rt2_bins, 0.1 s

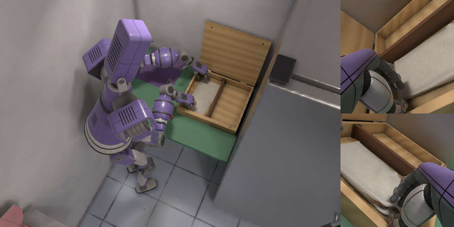R 409 36 46, 16 6 -99, 84 -54 10, 20, tips 15 30 124, 24 64 125, 6 64 125, -10 40 66. L 570 174 47, 14 2 -99, -73 68 -9, 19, tips 15 -30 124, 23 -64 125, 6 -64 125, -10 -40 66. Base. Camera -54 -814 1687, 18 44 -88, 91 -40 -2

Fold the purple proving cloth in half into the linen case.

0 127 130 133 128 128 128 203 128 128 128 128 128 128 128 128 128 128 128 128 127 129 133 128 128 128 202 128 128 128 128 128 128 128 128 128 128 128 128 128 128 128
